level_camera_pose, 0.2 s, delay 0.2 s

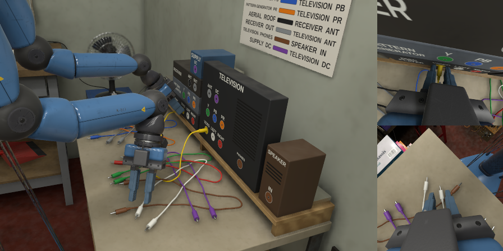R -93 482 606, -9 89 -45, -98 0 18, 27. L -17 444 1081, 59 77 23, 37 0 -93, 22. Base. Camera 1308, 2 43 90, 100 -5 0
R477621402491589455402500518027 L496611520559577523537500407022 B500500500

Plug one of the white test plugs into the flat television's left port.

R477627402490584447402500519027
